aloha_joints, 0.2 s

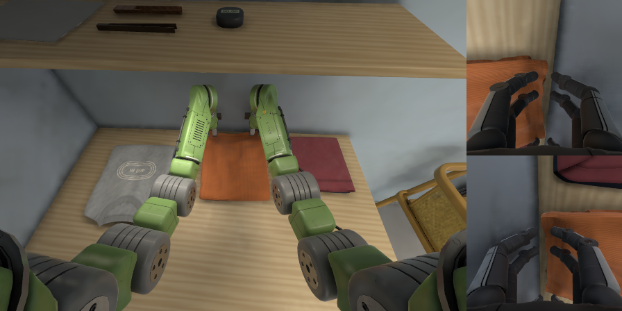R joints -11 26 35 47 143 104 -22, 705 -97 80, 37 0 -93, -93 0 -37, 19, tips 18 -18 147, 18 18 147, -18 17 147, -18 -17 147. L joints -11 30 23 58 141 109 -25, 702 93 81, 37 0 -93, 93 0 37, 19, tips 19 18 146, 18 -18 146, -18 -17 146, -18 18 146. Torso joints 655. Base. Head 0 54. Camera 108 0 711, 58 0 -82, 0 -100 0
[-0.196, 0.518, 0.399, 1.020, 2.458, 1.901, -0.428, 0.15, 0.019, 0.018, 0.146, 0.018, -0.018, 0.146, -0.018, -0.017, 0.146, -0.018, 0.018, 0.146, -0.189, 0.451, 0.606, 0.822, 2.498, 1.821, -0.388, 0.15, 0.018, -0.018, 0.147, 0.018, 0.018, 0.147, -0.018, 0.017, 0.147, -0.018, -0.017, 0.147, 0.655, 0.000, 0.000, 0.000, -0.001, 0.950]

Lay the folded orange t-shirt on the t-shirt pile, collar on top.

[-0.200, 0.496, 0.444, 1.046, 2.420, 1.972, -0.464, 0.15, 0.019, 0.018, 0.147, 0.018, -0.018, 0.147, -0.018, -0.017, 0.147, -0.018, 0.017, 0.147, -0.190, 0.418, 0.661, 0.849, 2.464, 1.890, -0.423, 0.15, 0.018, -0.018, 0.147, 0.018, 0.018, 0.147, -0.018, 0.017, 0.147, -0.018, -0.017, 0.147, 0.655, 0.000, 0.000, 0.000, -0.001, 0.949]
